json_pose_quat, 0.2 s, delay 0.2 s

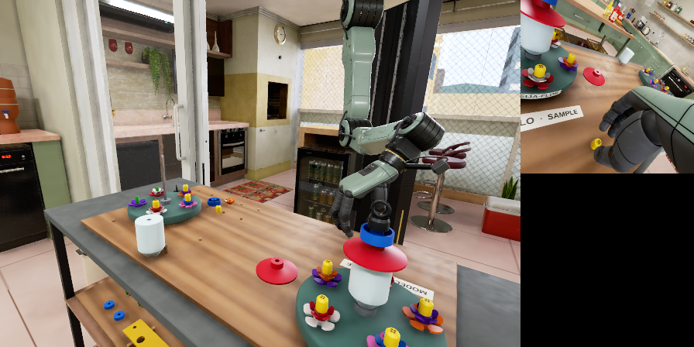R 312 372 61, 0 0 -100, 95 -30 0, 26, tips 20 33 149, 31 78 150, 8 79 150, -13 48 79. Base. Camera 725 826 345, -33 -91 -26, -94 33 3
{"arm": {"position": [0.312, 0.372, 0.061], "rotation": [0.001, 0.807, 0.591, 0.000], "gripper": 0.026, "thumb": [0.020, 0.033, 0.149], "index": [0.031, 0.078, 0.150], "middle": [0.008, 0.079, 0.150], "ring": [-0.013, 0.048, 0.079]}, "base": [0.000, 0.000, 0.000]}

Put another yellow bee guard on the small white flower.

{"arm": {"position": [0.312, 0.371, 0.057], "rotation": [0.003, 0.812, 0.583, 0.000], "gripper": 0.027, "thumb": [0.020, 0.033, 0.148], "index": [0.031, 0.079, 0.150], "ring": [-0.013, 0.049, 0.079]}}
